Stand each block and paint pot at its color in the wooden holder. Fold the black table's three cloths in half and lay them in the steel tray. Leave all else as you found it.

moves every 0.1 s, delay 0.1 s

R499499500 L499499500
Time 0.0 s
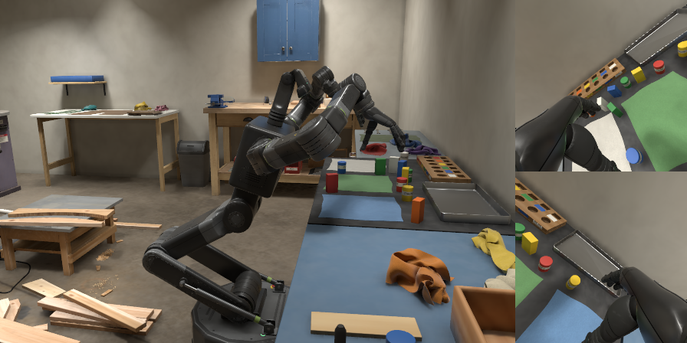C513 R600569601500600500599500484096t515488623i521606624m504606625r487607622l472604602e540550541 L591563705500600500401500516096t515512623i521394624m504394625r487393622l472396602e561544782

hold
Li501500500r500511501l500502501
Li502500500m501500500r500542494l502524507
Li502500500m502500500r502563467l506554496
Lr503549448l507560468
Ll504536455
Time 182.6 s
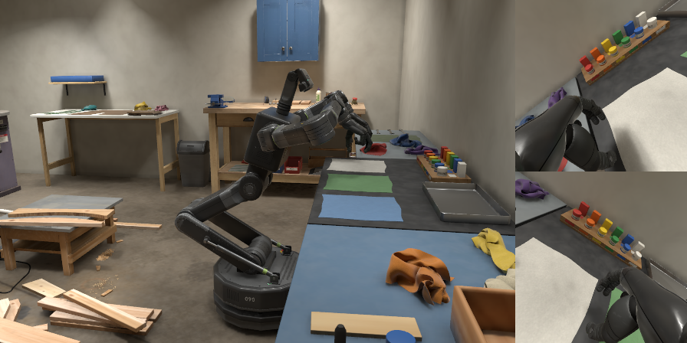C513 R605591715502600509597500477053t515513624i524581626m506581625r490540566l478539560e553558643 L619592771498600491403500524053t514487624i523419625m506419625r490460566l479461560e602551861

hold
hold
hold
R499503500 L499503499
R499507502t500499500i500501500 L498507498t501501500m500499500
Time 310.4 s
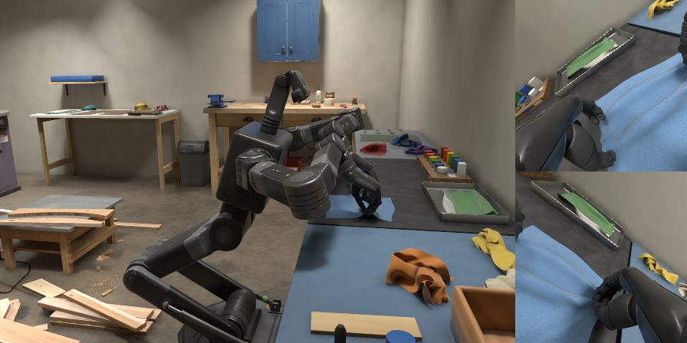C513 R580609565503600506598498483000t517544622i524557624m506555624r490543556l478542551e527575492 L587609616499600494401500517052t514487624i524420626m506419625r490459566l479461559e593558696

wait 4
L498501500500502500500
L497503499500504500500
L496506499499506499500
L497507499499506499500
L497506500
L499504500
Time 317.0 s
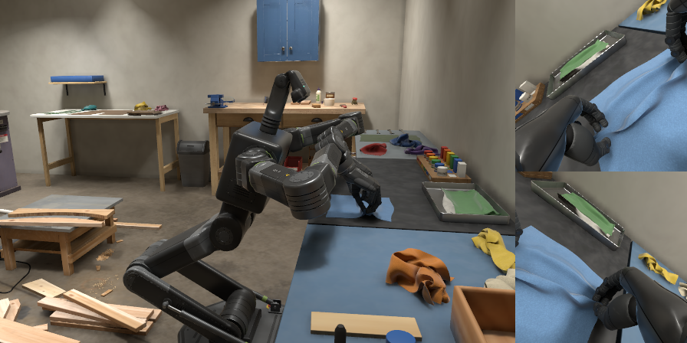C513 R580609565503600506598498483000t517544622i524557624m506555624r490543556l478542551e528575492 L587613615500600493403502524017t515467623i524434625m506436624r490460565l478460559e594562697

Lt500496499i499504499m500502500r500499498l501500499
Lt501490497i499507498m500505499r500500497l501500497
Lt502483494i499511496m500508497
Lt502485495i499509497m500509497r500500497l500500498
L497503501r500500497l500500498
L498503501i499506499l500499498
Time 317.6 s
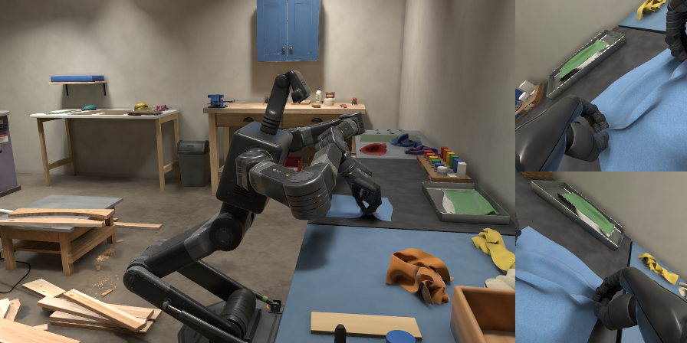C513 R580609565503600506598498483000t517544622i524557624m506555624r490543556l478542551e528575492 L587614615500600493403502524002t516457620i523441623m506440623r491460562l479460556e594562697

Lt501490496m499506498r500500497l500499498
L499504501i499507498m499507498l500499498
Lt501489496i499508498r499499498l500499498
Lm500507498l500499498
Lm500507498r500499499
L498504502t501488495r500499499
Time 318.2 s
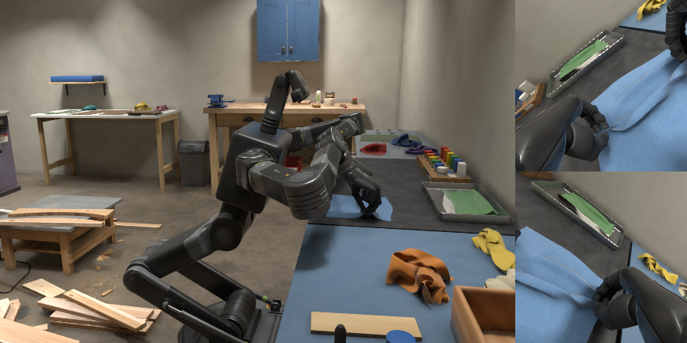C513 R580609565503600506598498483000t517544622i524557624m506555624r490543556l478542551e527575492 L587614615500600493403502524001t517457621i523441624m506441623r490459557l478458552e594562697

Li499508497m500508497r500498499
L498503502
hold
hold
L498504501
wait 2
R499497501 L498501502
R499494500 L498497502501499501500
R499489500 L499491502501498500500
R499485500 L500486501500497500500t501487495
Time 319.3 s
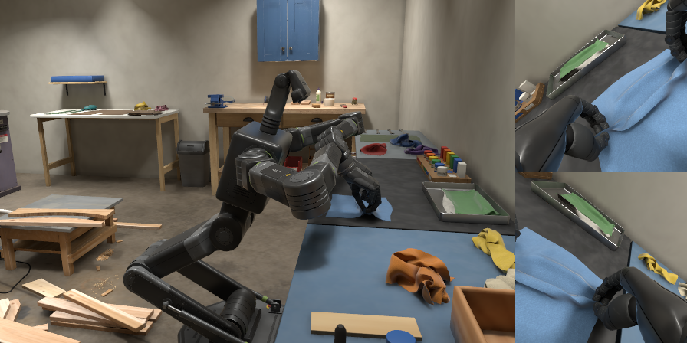C513 R580608565503600506598498483000t517544622i524557624m506555624r490543556l478542551e527574492 L586613615499600494403501524001t517458621i523442624m506442623r490458556l478458551e594561696

R498482501 L500481501500496500500i499509497
R498482501500499500500 L500480501
R499482501 L500479501500498500500
R499482500 L500480501500498500500t501486495m499508497
R499482500 L501479501
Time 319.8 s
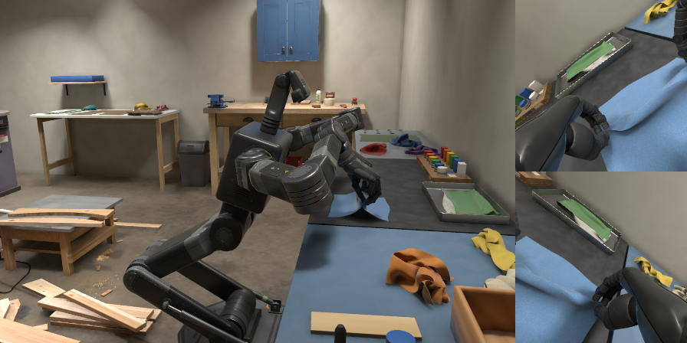C513 R580601565503600507599498483000t517544622i524557624m506555624r490543556l478542551e528571493 L587605615500600494402501519001t517458622i524442624m506442624r490458556l478458551e593556696

R499482500m500492497 L500480501i498510497
R499482501 L500479501t501485494m500509496
R499482501i497490497 L501479502e495489502
R499482501t500515494m499492496 L501479502i498511496e495489502
R500482500 L501480502m499509496e495489503
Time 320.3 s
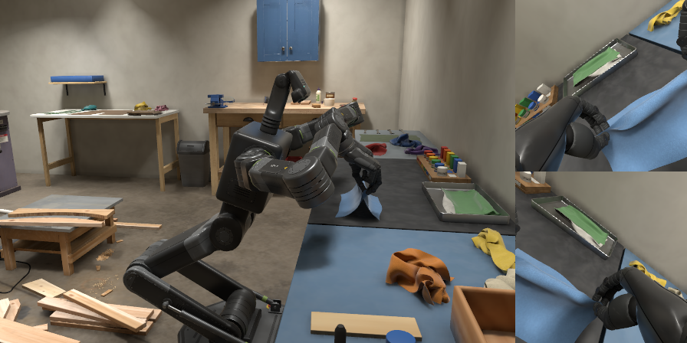C513 R579593564503600506599498483000t517544622i524557625m506554624r490543556l478542551e528568493 L587596615500600494402501518001t517458622i524441625m507443624r490458556l478458551e591552697

R500482500i498489496 L501480501
R501482501t501516493m500492496 L501480501
R502482502 L502480501t501484493
R504483502 L504481502
R506484502m499491496 L507481502
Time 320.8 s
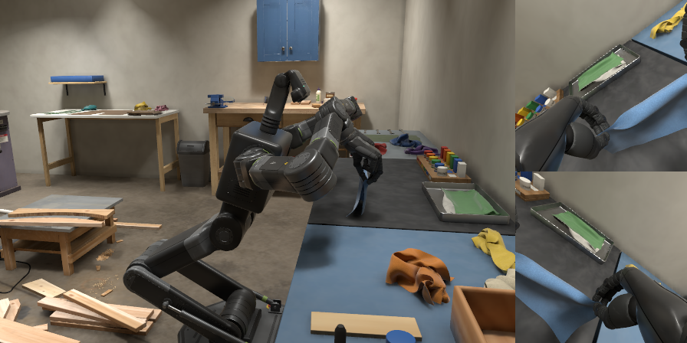C513 R580584564503600507599498483000t517544622i524557625m506554624r490543556l478542551e530563495 L588586616500600494402501518000t517458622i524442625m506443624r490458556l478458551e589547698

R507484502 L508482503
R508484503 L509482503
R508484503 L509483503
R507486503 L509484502
R506488502 L508486502
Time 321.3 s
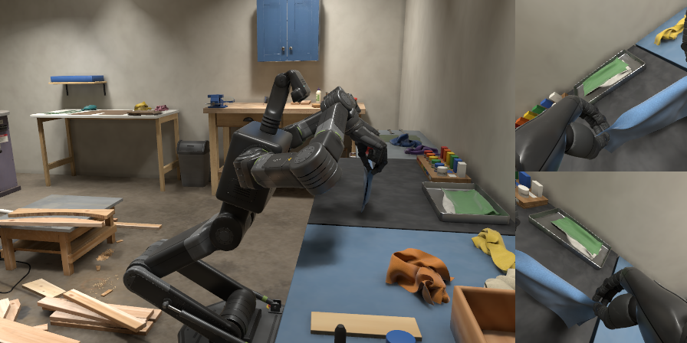C513 R584578565503600507599498483000t517544622i524557625m505553624r490543556l478542551e533560497 L592579616500600494402501518000t517458622i524442625m506443624r490458556l478458551e588545699

R504491501 L506489502
R502494501 L504493502
R501496501e500497501
Re499496501
hold
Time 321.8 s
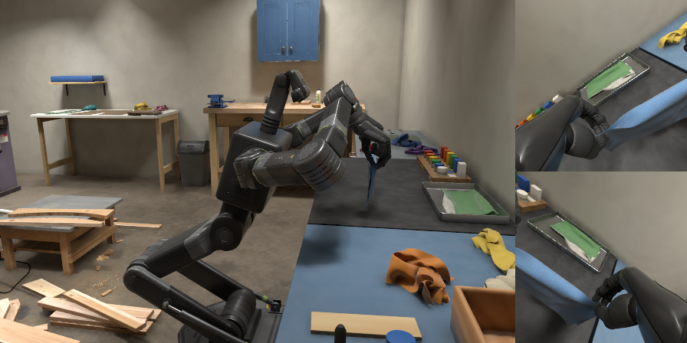C513 R586574566503600506599498483000t517544622i524557625m505553624r490543556l478542551e535558499 L595574617500600494402501518000t517458622i524442625m506443624r490458556l478458551e587544700

hold
hold
hold
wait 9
R504498501499500499500 L504498501500500499500
R511498501 L511497501500500498500
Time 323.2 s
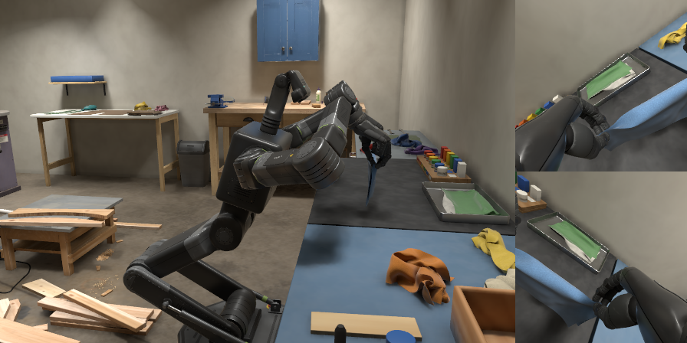C513 R586574566503600506599498483000t517544622i524557625m505553624r490543556l478542551e535558499 L595575617500600494402501518000t517458622i524442625m506443624r490458556l478458551e587545700

R520497502499500498500 L520496501500500497500
R527496502500501497500 L527496501499500497500e500504505
R531495502499501495500 L532495501499500496500e500504506
R533495502499500495500 L534495502499501496500
R534494502499500495500 L534494501499501495500
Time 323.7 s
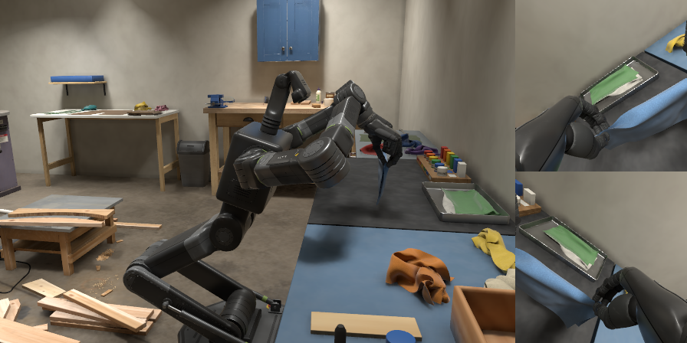C513 R598573566507600505598494483000t517544622i524557625m505553624r490543556l478542551e540558502 L607573617505600493402506518000t517458622i524442625m506443624r490458556l478458551e587546702

R534494502499500495500 L534495502499500495500
R535494501499501495500 L535494501499500495500
R535495502499500495500 L535494501499500495500
R534495501500501495500 L535494501499501495500
R534495501499500495500 L534495501499500495500e502503500
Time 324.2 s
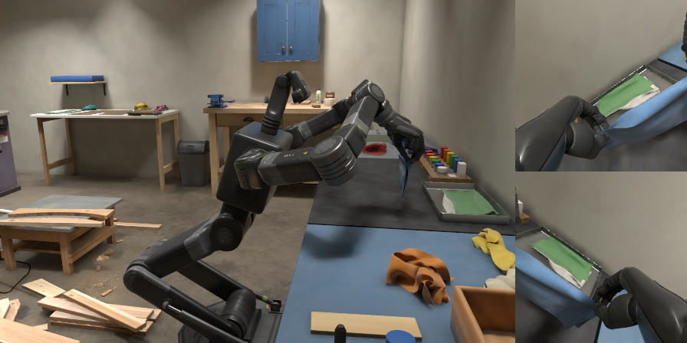C513 R615571567514599504598486483000t517544622i524557625m505553624r490543556l478542551e547558507 L624571617511599492403513519000t517458622i524442625m506443625r490458556l478458551e589550702

R534496499499500495500 L534496500498500495500
R534497499499500494500 L534497498498500495500
R534498498499500494500 L535498497499500495500
R534499496499500494500 L535499496499500494500
R535499496499500494500 L534498496499500494500
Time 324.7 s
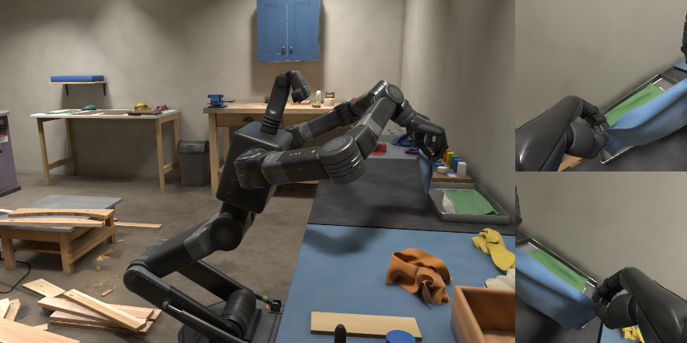C513 R630570566521598503596479483000t517544622i524557625m505553624r490543556l478542551e551559511 L640570617518598491404519519000t517458622i524442625m506443625r490458556l478458551e590551700

R534499495499500494500 L534499496498500494500
R534498496499500494500 L534499496498500494500e505504488
R534499496499500494500 L534499496499500494500e504503488
R534499497499500494500 L534499496499500494500
R534499496499500494500 L534499496499500494500
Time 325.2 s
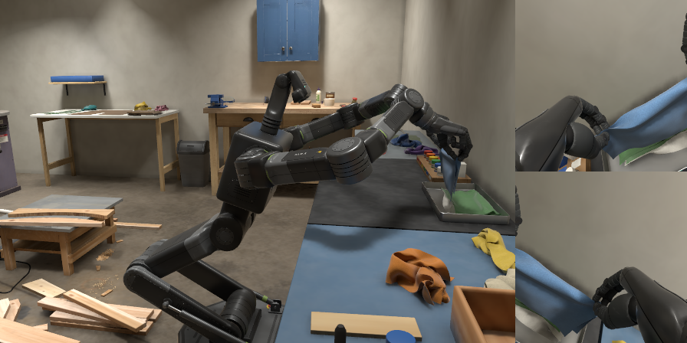C513 R649570564530595501594470483000t517544622i524557625m505553625r490543556l478542551e557561518 L659570615527596489406529519000t517457622i524441625m506443625r490458556l478458551e592554695

R534499496499501494500 L534500496498500494500
R534499496499501494500 L535499496498500494500
R534499496499500494500 L535499496499500494500
R533500495499500494500 L534499496499500494500
R530502495499500495500 L530500495499500495500e503504480
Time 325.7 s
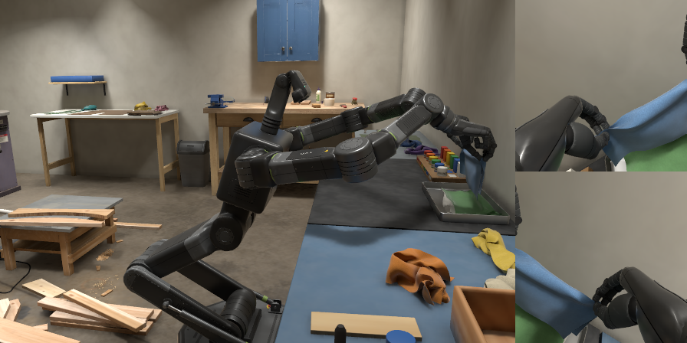C513 R666570562538592499591462484000t517544622i524557625m505553625r490543556l478542551e563562526 L676570613535593487409537519000t517457622i524441625m506443625r490458556l478458551e595557687

R526502496499500496500 L526502496499500496500e503503480
R519502497499500497500 L519503497499500497500
R512501498 L511501498
L504500499
hold
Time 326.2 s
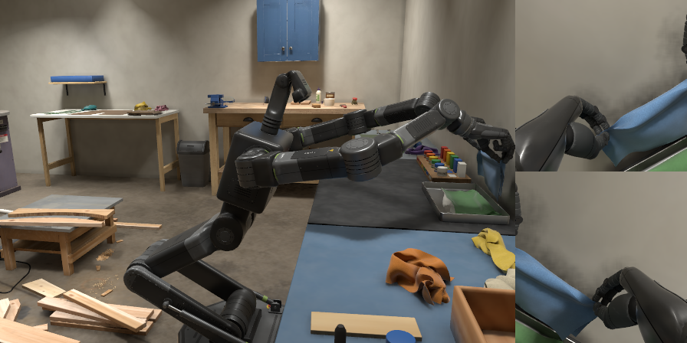C513 R677571560542591498589458484000t517544622i524557625m505553625r490543556l478542551e566563531 L686571611539591486411541518000t517457622i524441625m506443625r490458556l478458551e595558681

R499498500500500499500 L499499500500499499500
L499499500
hold
hold
R498499501
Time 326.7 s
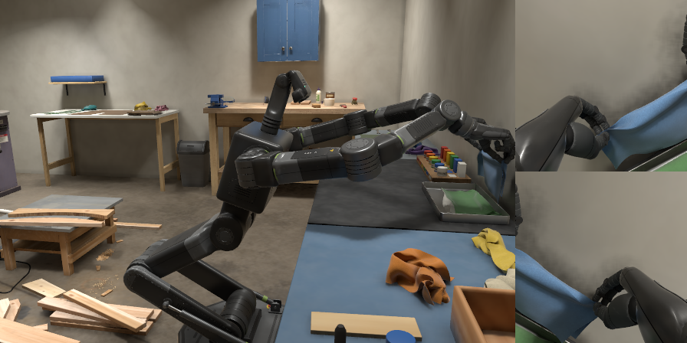C513 R677571560543590498589457484000t517544622i524557625m505553625r490543556l478542551e566563531 L687571611540591486411542518000t517457622i524441625m506443625r490458556l478458551e595558681

hold
hold
hold
hold
hold
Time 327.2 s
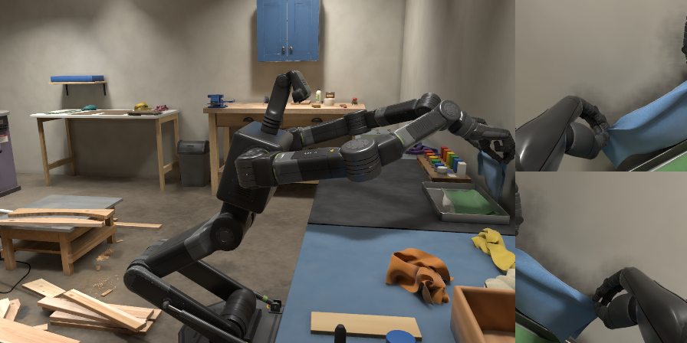C513 R677571560543590498589457484000t517544622i524557625m505553625r490543556l478542551e566563531 L687571611540591487411542518000t517457622i524441625m506443625r490458556l478458551e595558681

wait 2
R498501500 L498501501
R498504500 L497504501
R498509500500499501500 L495509501
R497512500501499502500 L494513501500499500500
R496514501501498502500 L493516501
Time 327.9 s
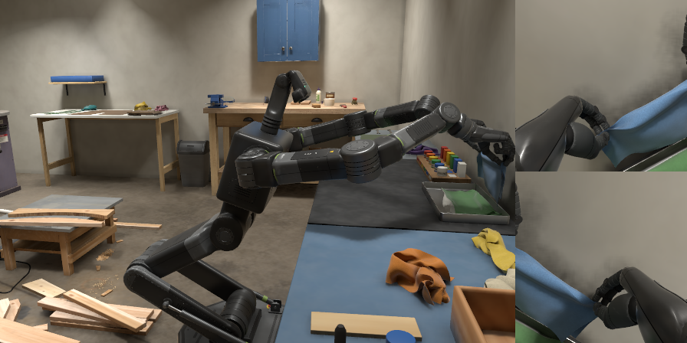C513 R677575560542591499590459485000t517544622i524557625m505553625r490543556l478542551e566564530 L686574611540591487411542517000t517457622i524441625m506443625r490458556l478458551e596560683

R496515501501498502500 L493517501500498500500
R495515501500498502500 L491516502500498500500
R494515501500498503500 L490515502500498500500
R493515502500498504500 L488514503500498499500
R492514502501498504500 L488514503500498499500
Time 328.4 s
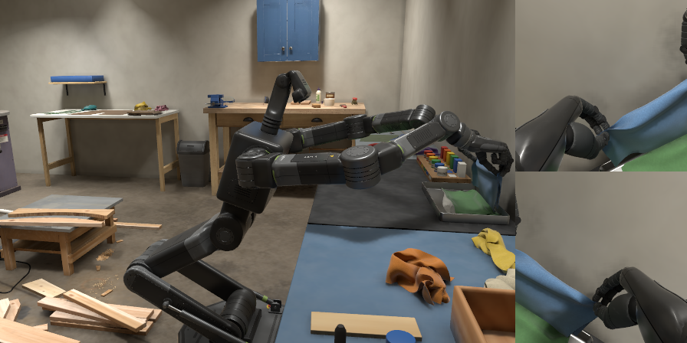C513 R675582561539592500592462487000t517544622i524557625m505553625r490543556l478542551e566567528 L682582612540591488410542515000t517457622i524441625m506443625r490458556l478458551e596563686

R491514502501498504500 L487513503500498499500e500505508
R491513502501498503500 L487514503500498499500e500504507
R490514503500498503500 L486513503500498499500
R490513503500498503500 L486513503500498499500
R489513503500498504500 L486512504
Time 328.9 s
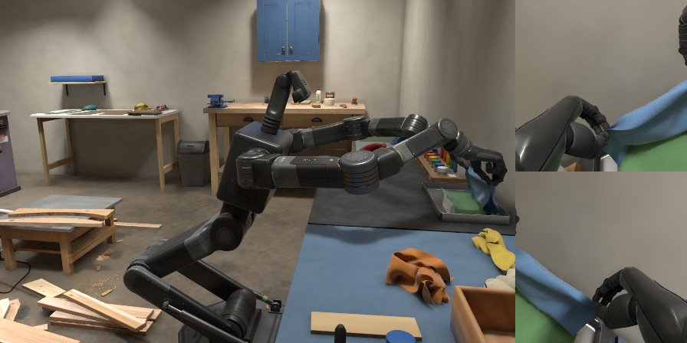C513 R671589562533594502594467490000t517544622i524557625m505553625r490543556l478542551e564570526 L677588613543590489411544512000t517457622i524441625m506443625r490458556l478458551e596565691

R488511503501498504500 L486512504500499499500
R488512503 L485511504500498499500
R488511503501499503500 L485512503500498499500
R488512503500499503500 L485511503500499499500
R488511504500498503500 L485512503500499498500
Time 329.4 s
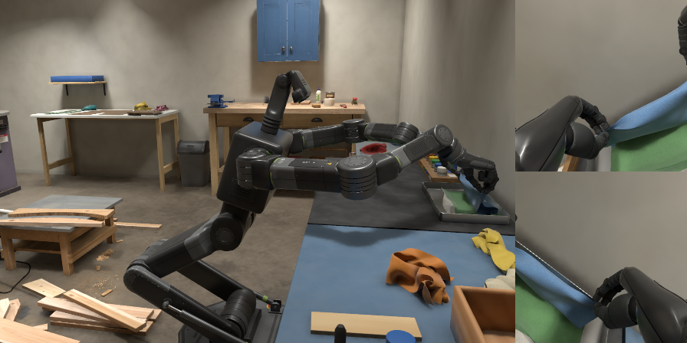C513 R665595563528596504596473492000t517544622i524557625m505553625r490543556l478542551e562573522 L670595615545589490411545509000t517457622i524441625m506443625r490458556l478458551e595569696

R487511503500499503500 L485511504
R487510503500499503500 L485511503500499499500
R488509503 L486510503e499504506
R490508503500499502500 L488509503500500499500e499503505
R492506502 L491506503
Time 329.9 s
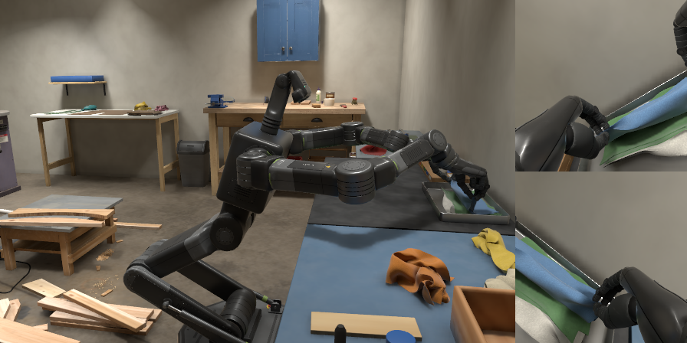C513 R660601564524597504597476493000t517544622i524557625m505553625r490543556l478542551e561575519 L664601616547588491412547508000t517457622i524441625m506443625r490458556l478458551e595572699

R494503502 L494503502
L496501501500499500500
hold
hold
hold
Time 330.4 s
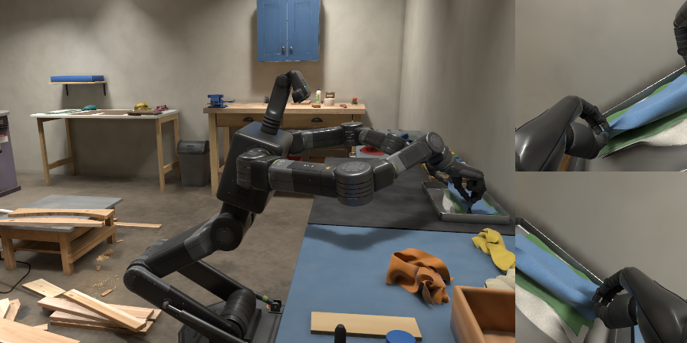C513 R659602565523597504597477494000t517544622i524557625m505553625r490543556l478542551e560576518 L662602617547588491412548507000t517457622i524441625m506443625r490458556l478458551e595572700

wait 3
R498500500 L499499500
R498501500500500499500 L498500500
R497503500 L497501501500500499500
R496505501500500498500 L497501501
R496506501500500498500 L497501501
R496507501500500497500 L496502501499500499500
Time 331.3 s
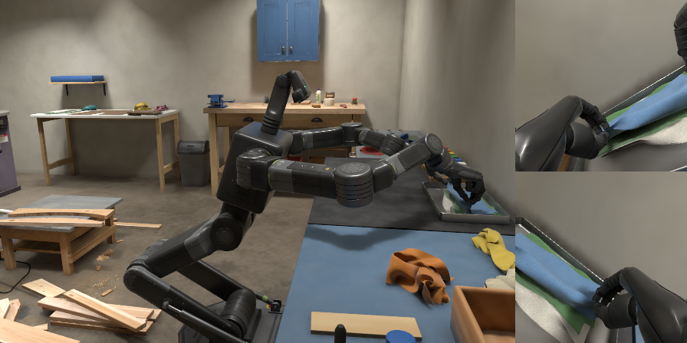C513 R658604565525597504597476494000t517544622i524557625m505553625r490543556l478542551e559577517 L662602617548587491413548507000t517457622i524441625m506443625r490458556l478458551e595573700

R496506501 L496502501
R496505501500500498500 L496501502500500499500
R497503501 L497500501
R498502500500500499500
hold
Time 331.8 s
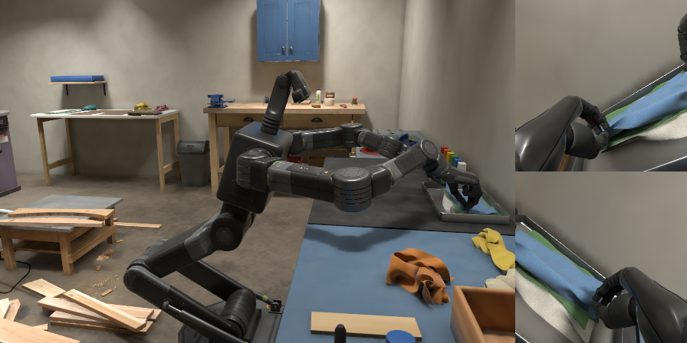C513 R657606565528596505596473494000t517544622i524557625m505553625r490543556l478542551e558579516 L660603617549587490413549507000t517457622i524441625m506443625r490458556l478458551e594574701

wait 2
R499498500 L499498501
R499497500t500509496i499493497m500497497r500499502l500499501 L499497501t500491496i499507497m500505497r500500502l500501501
Rt499495500i500502499m501505499r500498506l501498505 Lt499504500i499500499m500498499r500501504l501503503
Rt498486502i500507500m501510501r500499506l500499506 Lt498513502i500495500m500493500r500501506l501502507
Rt498484503i500508501m501511502r500499504l501498507 Lt498514503i500493501m500493501r500501504
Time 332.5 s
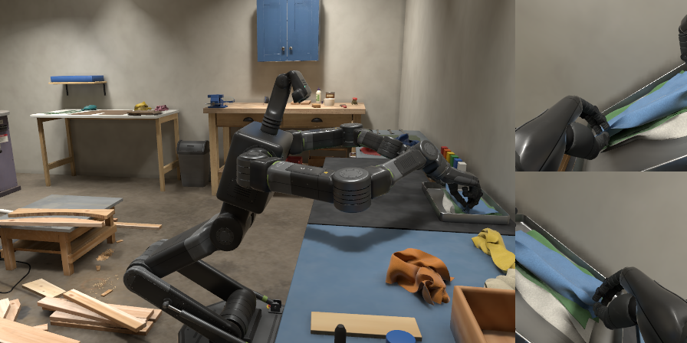C513 R657606565528596505596472494000t516542622i524558624m506556624r490541560l479540554e558579515 L660603617549587491413549507003t516459622i523442624m506441624r490458559l479461553e594573701

Rt499489502i500506501m500507501r500500502 Ll500500504
Rm500502500r500500502 Lt500504501r500500502
Rt500499500r500500502l500500501 Ll500500502
R499498501t500499500i500501500m500501500r500500502 L499498500m500499500r500500502l500500501
R498495501 L498496500500501500500t500501500r500500502
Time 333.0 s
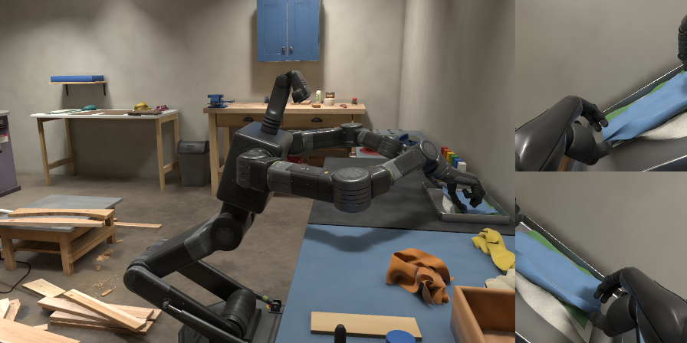C513 R657606565528596505596472494021t515529625i524565625m506565625r490541564l479539560e558579515 L660603617549587491413549507022t515472625i524435626m506435625r490459564l479461559e594573701

R496491501500501500500t500498500i500502500m500502500r500499501 L497492500500501501500i500499500m500499500
R494484501t500497500i500503500m500503500r500499501 L495487502500502502500t500503500i500497500m500497500r500501501
R491479502500502500500t500498500i500501500m500501500 L493482502500502503500t500501500i500499500m500499500
R487476502500502500500t500495500i500504500m500504500 L490480504500502504500t500505500i500495500m500495500
R483477502500503500500t500498500i500501500m500501500 L487480504501502505500t500501500i500499500m500499500e497486505
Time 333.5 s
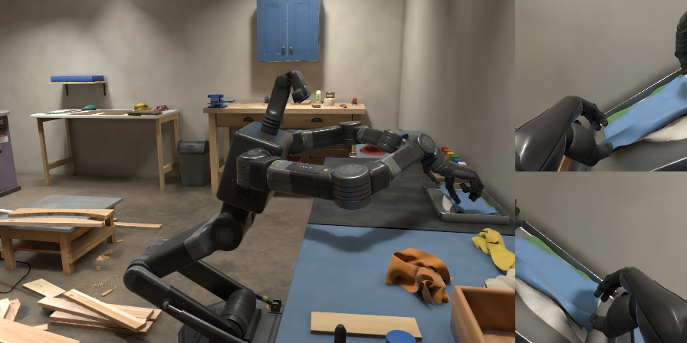C513 R655601566528596504596473492027t515526625i524568626m506568625r490540566l479539560e558577515 L659599618546588489412547509026t515474625i524433626m506432625r490460566l478461560e594571702

R479477502t500494500i500506500m500506500 L485481506501502505500t500506500i500494500m500494500e496486506
R477478503500502501500t500499500i500502500m500502500 L484481506501502505500t500501500i500499500m500499500e496487506
R476479503t500494500i500506500m500506500 L483482507501502506500t500506500i500494500m500494500e496489506
R475481503500502502500t500499500i500501500m500501500 L481484507501502506500t500501500i500499500m500499500e496489506
R474483502t500494500i500506500m500506500 L480485508501501506500t500506500i500495500m500495500
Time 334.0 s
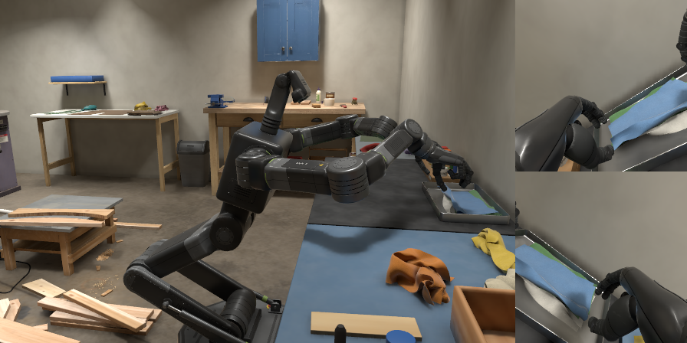C513 R645591567527596503596473489040t515520625i524574626m506574625r490540566l479539560e555572512 L651591620538592489409539513038t515480625i524426626m506426625r490460566l478461560e592565705

R472484502500502502500t500499500i500501500m500501500 L478486509501501506500t501501500i500499500m500499500
R471488502500502502500t500494500i500506500m500506500 L476488510501502506500t501506500i500494500m500495500
R470490503500502502500t500499500i500501500m500501500 L475490511501502506500t500501500i500499500m500499500
R470492502500501502500t501494500i500506500m500506500 L474491511501502506500t500506500i500495500m500495500
R469492502500501503500t501498500i500501500m500501500 L474491511501502506500t500501500i500499500m500499500
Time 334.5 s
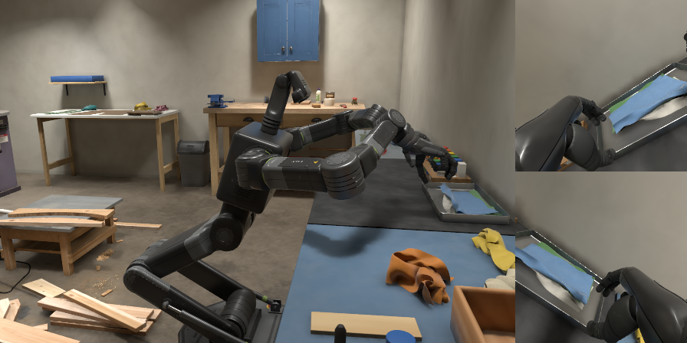C513 R632585568525597503596476485049t514515625i524579626m506579625r490540566l479539560e551568509 L640585625529595490406530515047t515484625i524422626m506422625r490460566l478461560e589561710

R469492501501502503500t500493500i500506500m500506500 L473491512501502506500t500506500i500494500m500494500
R469492502t500498500i500501500m500501500 L474492512501501505500t500501500i500499500m500499500e492492511
R472493502500501502500t500494500i500506500m500506500 L476493511501501505500t500506500i500494500m500494500
R476493502500501502500t500498500i500502500m500502500 L479493509501501505500t500502500i500498500m500498500
R482495501500501502500t500494500i500506500m500506500 L484495507501501504500t500507500i500493500m500493500
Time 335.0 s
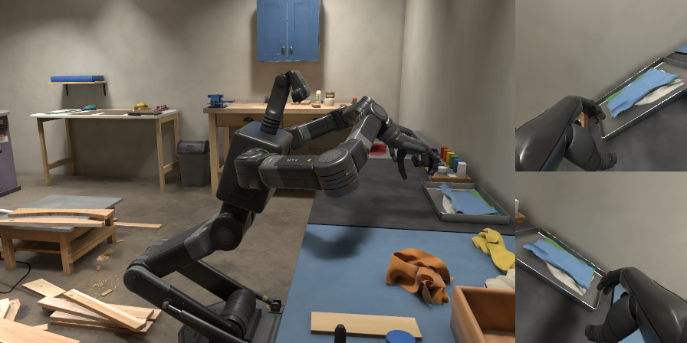C513 R618582568522597503596479483063t515508625i524586626m507586625r490540566l479539560e546565505 L628582630520597490404522518060t515490625i524416626m507416625r490460566l478461560e585558716

R488497501 L489496504t500506500i500494500m500494500
R493498500 L494497502500501501500
R497499500500500501500 L497498501
R499498500
hold
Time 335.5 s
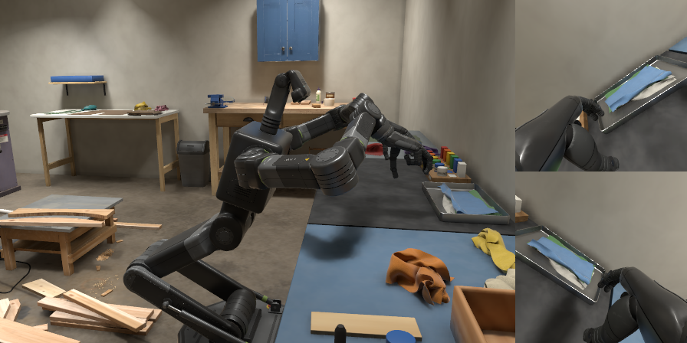C513 R614581568520598503596480482072t515503625i524590626m507590625r490540566l479539560e545564504 L625581631517598491404519520072t515497625i524409626m507409625r490460566l478461560e584558718

hold
hold
hold
hold
hold
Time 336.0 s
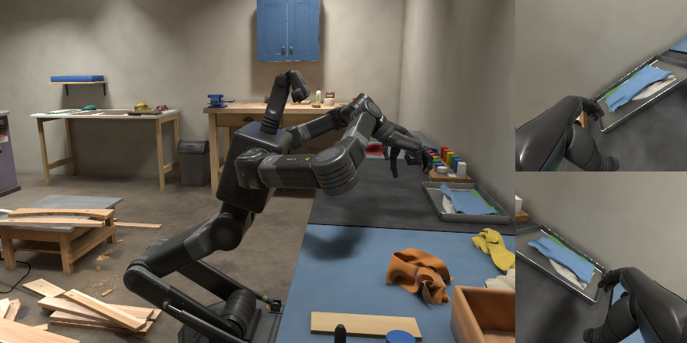C513 R614581568520598503597481482072t515503625i524590626m507590625r490540566l479539560e545564504 L625581631517598491404519520073t515497625i524409626m507409625r490460566l478461560e584558718

hold
hold
hold
hold
hold
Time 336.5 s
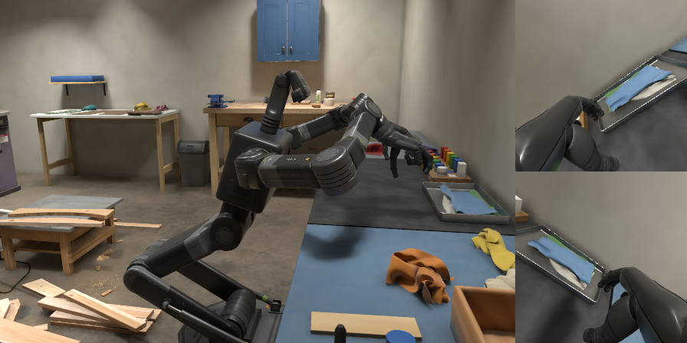C513 R614581568520598503597481483072t515503625i524590626m507590625r490540566l479539560e545564504 L625581631517598491404519520073t515497625i524409626m507409625r490460566l478461560e584558718

done
